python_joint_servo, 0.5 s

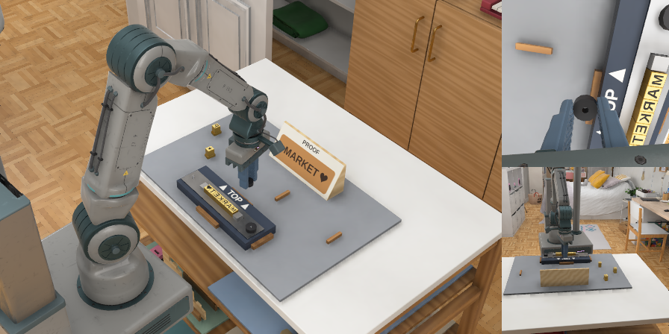R joints 19 12 17 126 -6 42 -96, 439 -23 78, 0 0 -100, -99 -15 0, 24. Torso joints 440. Camera -438 -921 1218, 53 54 -66, 71 -70 0
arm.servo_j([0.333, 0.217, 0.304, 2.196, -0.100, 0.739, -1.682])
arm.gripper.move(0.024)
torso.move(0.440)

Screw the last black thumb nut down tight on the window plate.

arm.servo_j([0.336, 0.152, 0.547, 2.302, -0.125, 0.706, -2.536])
arm.gripper.move(0.000)
